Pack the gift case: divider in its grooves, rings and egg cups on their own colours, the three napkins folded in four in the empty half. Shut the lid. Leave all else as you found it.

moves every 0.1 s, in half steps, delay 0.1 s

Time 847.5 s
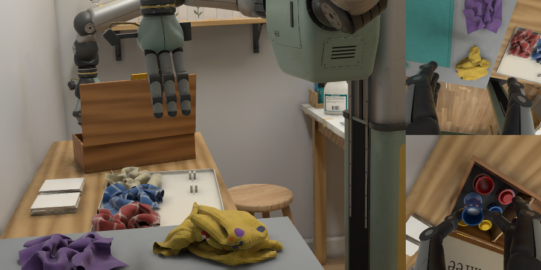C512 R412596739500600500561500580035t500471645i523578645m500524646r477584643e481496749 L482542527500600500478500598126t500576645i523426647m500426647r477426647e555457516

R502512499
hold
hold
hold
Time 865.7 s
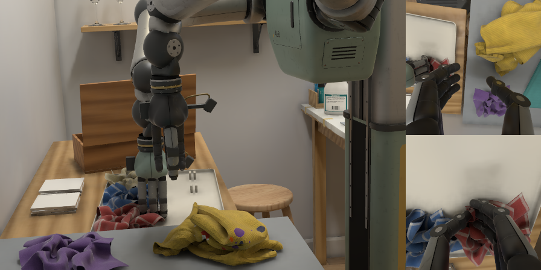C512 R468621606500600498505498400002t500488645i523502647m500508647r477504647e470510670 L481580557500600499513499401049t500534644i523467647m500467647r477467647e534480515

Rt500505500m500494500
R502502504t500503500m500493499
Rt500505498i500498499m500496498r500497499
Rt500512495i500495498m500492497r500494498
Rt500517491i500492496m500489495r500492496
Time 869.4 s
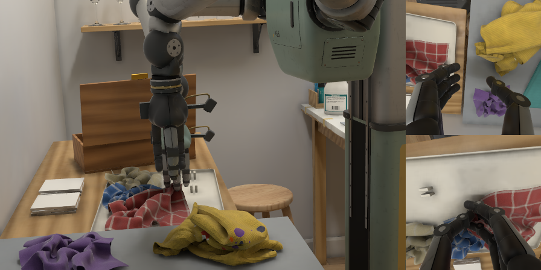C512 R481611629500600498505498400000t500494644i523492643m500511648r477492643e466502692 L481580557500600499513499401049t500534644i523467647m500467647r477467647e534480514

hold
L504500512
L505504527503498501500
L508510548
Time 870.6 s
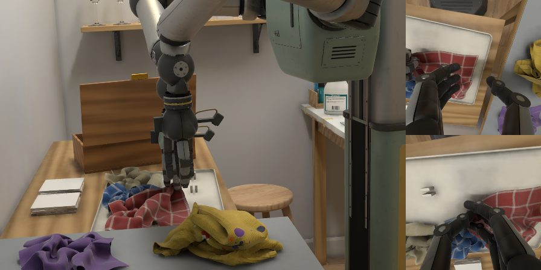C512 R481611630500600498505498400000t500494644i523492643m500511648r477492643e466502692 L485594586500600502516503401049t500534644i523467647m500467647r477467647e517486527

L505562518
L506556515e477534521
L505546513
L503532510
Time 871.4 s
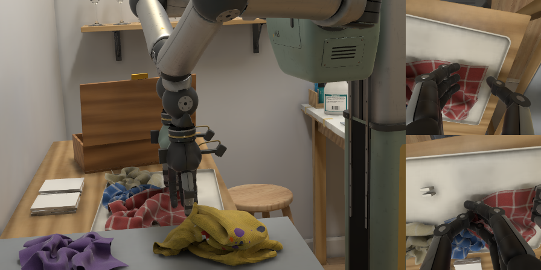C512 R481611630500600498505498400000t500494644i523492643m500511648r477492643e466502692 L486611590499600503516503401049t500534644i523467647m500467647r477467647e510498532

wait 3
L501502502
L501506502
L501512502
L500516504
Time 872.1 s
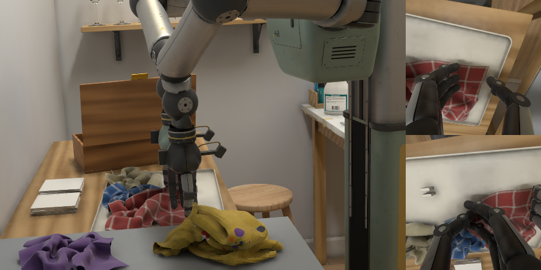C512 R481611630500600498505498400000t500494644i523492643m500511648r477492643e466502692 L486612591499600503516503401049t500534644i523467647m500467647r477467647e509498532

L500520504
L502522504
L501520502
L501516502
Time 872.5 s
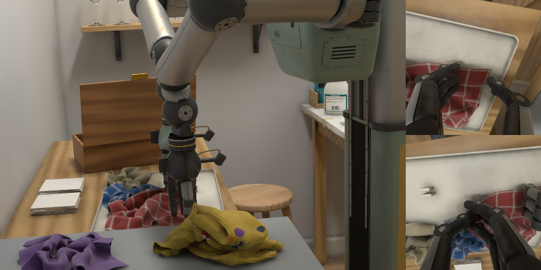C512 R481611630500600498505498400000t500494644i523492643m500511648r477492643e466502692 L485617591499600503516503401049t500534644i523467647m500467647r477467647e508501533

L501512502
L501510502
L501508502
hold
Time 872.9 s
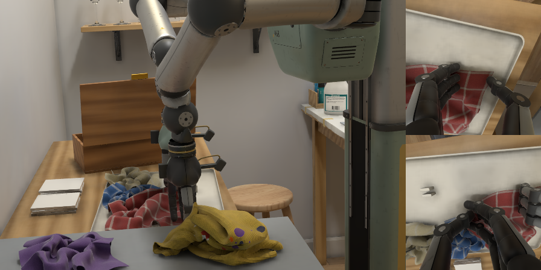C512 R481611630500600498505498400000t500494644i523492643m500511648r477492643e466502692 L485620591499600503516503401049t500534644i523467647m500467647r477467647e508504534

L503506501
Lt500501501m500500499r500500499
hold
hold
Lt500498500i500504499m500504500r500504500
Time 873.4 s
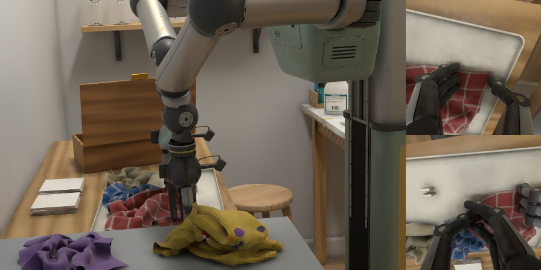C512 R481611630500600498505498400000t500494644i523492643m500511648r477492643e466502692 L485620591499600502516502401049t500534644i523467647m500467646r477467646e508504534

Lt500496500i500506499
Lr500504500
Lt500496500i500505500m500504500r500504500
Lt500496500i500504500m500504500r500504500
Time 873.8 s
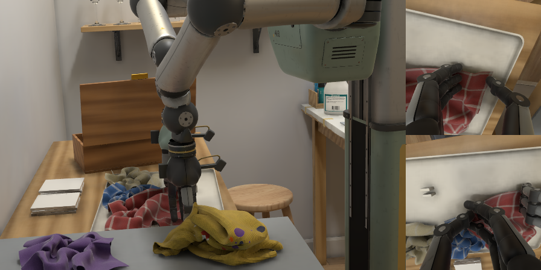C512 R481611630500600498505498400000t500494644i523492643m500511648r477492643e466502692 L485620591499600502517502401044t500533644i523472646m500471646r477471646e507504534

Li500504500m500504500r500504500
Lt500496500i500504500m500504500r500504500
Li500504500m500504500r500504500
Lt500496501i500504501m500504501r500504501
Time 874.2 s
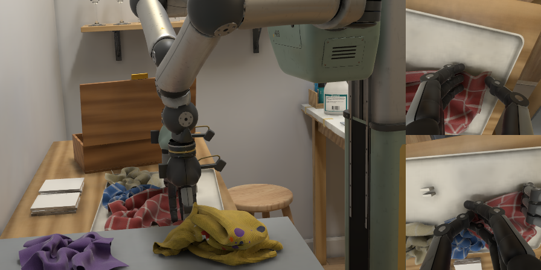C512 R481611630500600498505498400000t500494644i523492643m500511648r477492643e466502692 L485620591499600502516502401038t500530644i523476646m500475646r477475646e507504534

Li500504501m500504501r500504501
Lt500496500i500505500m500504500r500504500
Lt500496500i500506500m500505500r500505500
Lt500495500i500506500m500505500r500506500
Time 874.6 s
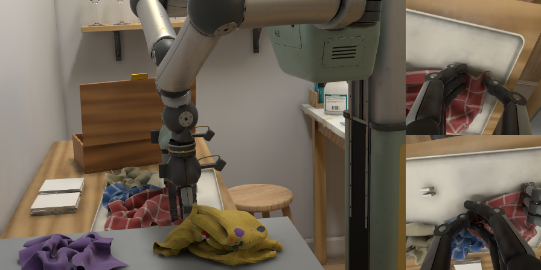C512 R481611630500600498505498400000t500494644i523492643m500511648r477492643e466502692 L485620591499600502516502401031t500527645i523481647m500478647r477479647e508504534

Li500506500m500505500
Lt500496501i500506500m500505500r500505500
Lt500496501i500506500m500505500r500505500
Lt500496501i500506500m500506500r500505500
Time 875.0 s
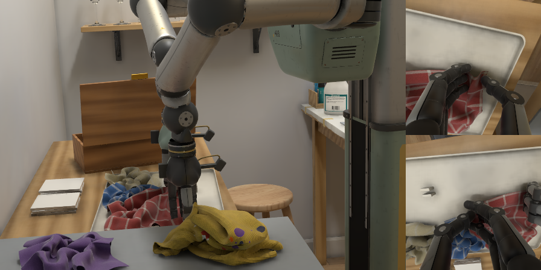C512 R481611630500600498505498400000t500495644i523492643m500512649r477492643e466502692 L485620591499600503516503401024t500523645i523488647m500481647r477485647e508504534

Lt500495500i500506500r500506500
Lt500495500i500506500m500507500r500506500
Lt500495500i500506500m500501500r500506500
Lt500495500i500506499m500500499r500506499
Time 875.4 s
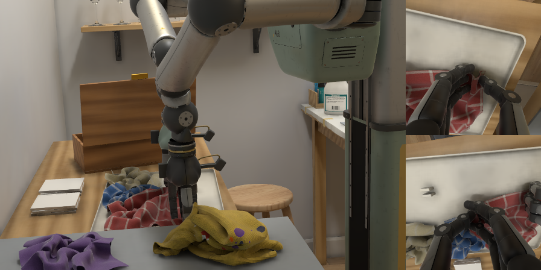C512 R481611630500600498505498400000t500496643i523492643m500512649r477492643e466502692 L485620592499600503516503401016t500518645i523495647m500484647r477490647e508504534

Lt500495500r500506499
Lt500495500r500506499
L504506498t500496500
Lt500496500r500501500
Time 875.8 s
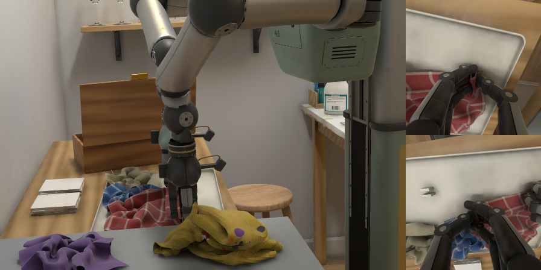C512 R481611630500600498505498400000t500496643i523492643m500512649r477492643e466502692 L485620591499600503516503401011t500513645i523499646m500484646r477494647e508504534

Lt500496500r500499500
Lt500496500
Lt500496500
Lt500496500
hold
Lt500496500
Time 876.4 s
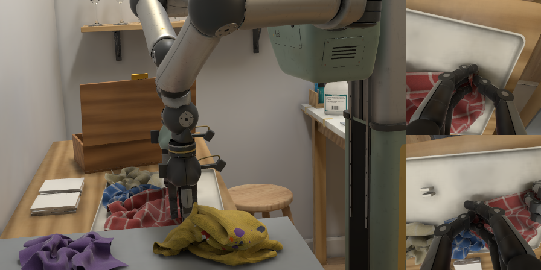C512 R481611630500600498505498400000t500496643i523492643m500512649r477492643e466502692 L485620591499600503516503401006t500507644i523499646m500483646r477494646e508504534

hold
Lt500496500
Lt500498499i500501499r500502499
Lt500493496i500505498m500505498r500505498
Lt500488493i500508497m500508498r500508497
Lt500487493i500508497m500509498r500508497
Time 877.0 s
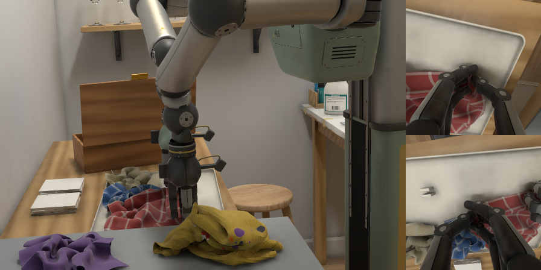C512 R481611630500600498505498400000t500496643i523492643m500512649r477492643e466502692 L485620591499600503516503401002t500503644i523501646m500483646r477494646e508504534

Li500505498m500509498
Lt500490495
hold
hold
hold
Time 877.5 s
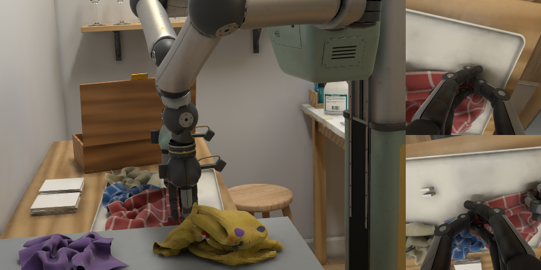C512 R481611630500600498505498400000t500496643i523492643m500512649r477492643e466502692 L485620591499600503516503401000t500500642i523508643m500482646r477501644e508504534

hold
L503500501
R504496503 L503496501
R504494503 L500488500r500502499
R504492503 L498478501
R504488503 L496470502
R504484503e501486502 L495464503e499474503
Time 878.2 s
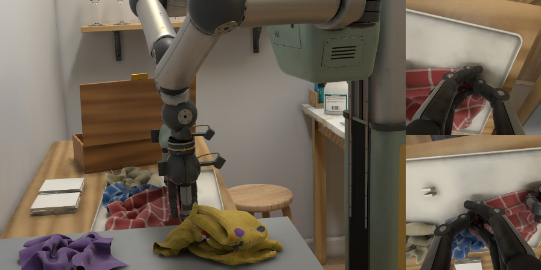C512 R482610630500600498505498400000t500496643i523492643m500512649r477492643e466502693 L485618591499600503516503401000t500498642i523508643m500482647r477502643e508503533

R502478504e501480502 L495460503499502498500e498466505
R501472502 L495456503500504500500e503470501
R501462502 L494450501500506500500
R501454502 L493446499500506500500
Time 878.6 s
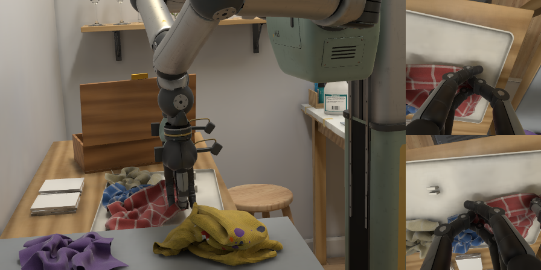C512 R482606630500600498505498400000t500496643i523492643m500512649r477492643e466498693 L483609592499600503515503401000t500498642i523508643m500482647r477502643e509496533

R498448501 L491444500500508500500
R496448502 L492446502499508498500
R498448501 L492446502499506498500
R501446502 L492444502500506500500
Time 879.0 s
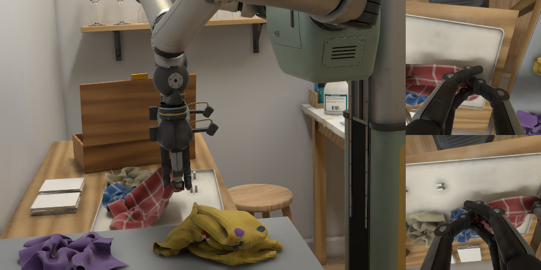C512 R481595630500600498505498400000t500496643i523492643m500512649r477492643e466491696 L481598591500600503509503400000t500498642i523508643m500482647r477502643e511489532

R504444503e507462510 L496442500498506501500e512460501
R506440503e509460509 L500440500498504501500e513458502
R510440502e511456508 L505438502500502500500
R512438501e519440501 L510436502
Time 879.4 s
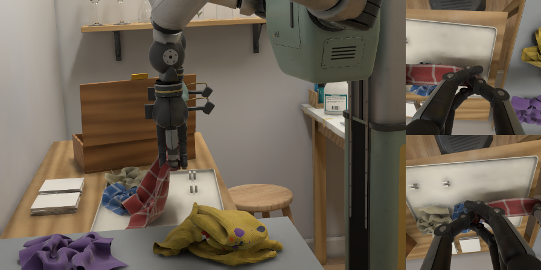C512 R481583631500600498505498400000t500496643i523492643m500512649r477492643e468483698 L480585591500600502505502400000t500498642i523508643m500482647r477502643e513481532

R512438501e521440505 L510434502
R514438501e518454508 L513434502
R513438502e515464510 L513434502
R511440503e516462509 L511434503
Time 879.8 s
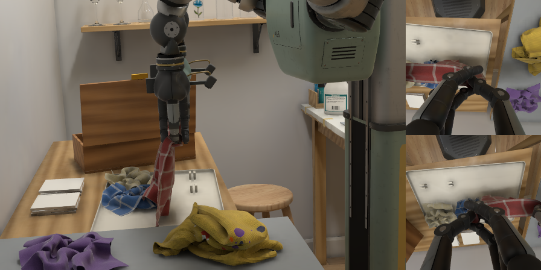C512 R483570630500600498505498400000t500496643i523492643m500512649r477492643e472471700 L482571591500600503505503400000t500498642i523508643m500482647r477502643e518473531

R512440501e527448508 L511434503e522460504
R512440501e530446509 L512436501e530448509
R512446501e523460508 L512442501e527454508
R510458502e514476509 L510452502e519470506
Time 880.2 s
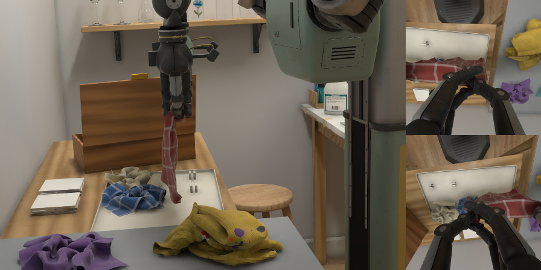C512 R485557631500600498505498400000t500496643i523492643m500512649r477492643e477461702 L484557592500600503505503400000t500498642i523508643m500482647r477502643e525463531

R505470502 L505466502
R503480501 L503478501
hold
L503496501
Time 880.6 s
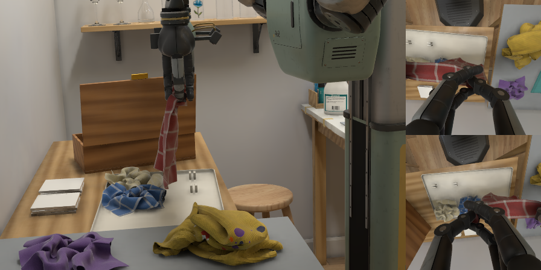C512 R487550631500600498505498400000t500496643i523492643m500512649r477492643e480457703 L486549592500600503505503400000t500498642i523508643m500482647r477502643e528458531

hold
hold
hold
hold
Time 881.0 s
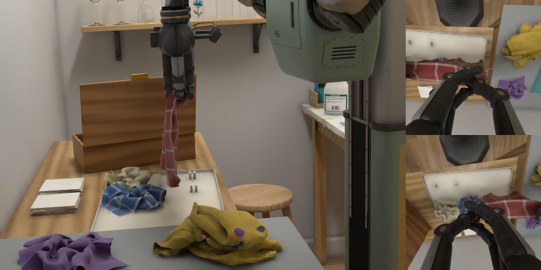C512 R487550631500600499505499400000t500496643i523492643m500512649r477492643e480456703 L486549592500600503505503400000t500498642i523508643m500482647r477502643e528458531

hold
hold
hold
hold
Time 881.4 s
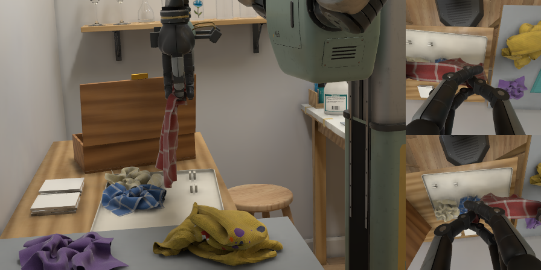C512 R487550631500600499505499400000t500496643i523492643m500512649r477492643e480456703 L486549592500600503505503400000t500498642i523508643m500482647r477502643e528458531

hold
hold
hold
hold
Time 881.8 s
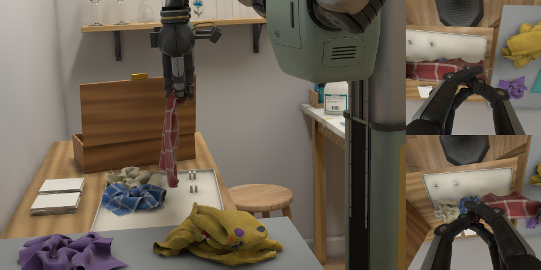C512 R487550631500600499505499400000t500496643i523492643m500512649r477492643e480456703 L486549592500600503505503400000t500498642i523508643m500482647r477502643e528458531

hold
hold
hold
hold
